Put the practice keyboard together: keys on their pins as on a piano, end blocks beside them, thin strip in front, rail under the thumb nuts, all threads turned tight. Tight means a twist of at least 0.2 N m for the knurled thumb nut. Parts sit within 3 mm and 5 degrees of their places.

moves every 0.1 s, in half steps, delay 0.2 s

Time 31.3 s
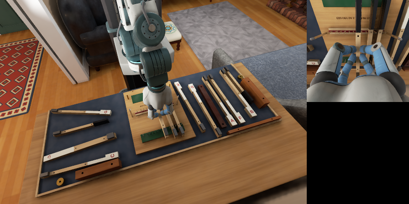C556 R497632324500600501587501451016t500483657i518500657m500518657r483500657e480517373

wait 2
R498502501
R498504501500498500500
R498506501
R498508501
R498510501
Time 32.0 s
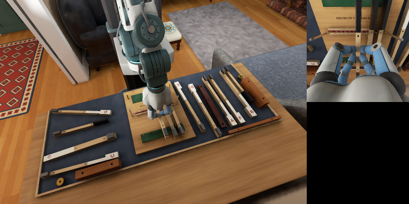C556 R497632324500600500588500452016t500483657i518500657m500518657r483500657e480517372

R499510498
R499510498
R502510499
R500510500t500518490i471499482m501472483r527499484
R500510500i471499482m501472483r527499484
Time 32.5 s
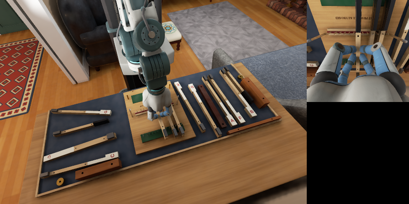C556 R496635324500600500588500452016t500483657i518500657m500518657r483500657e480517370

R500510500i471499482m501472483r527499484
R500510500i471499482m501472483r527499484
R500510500i471499482m501472483r527499484
R500510500i471499482m501472483r527499484
R500510500i471499482m501472483r527499484
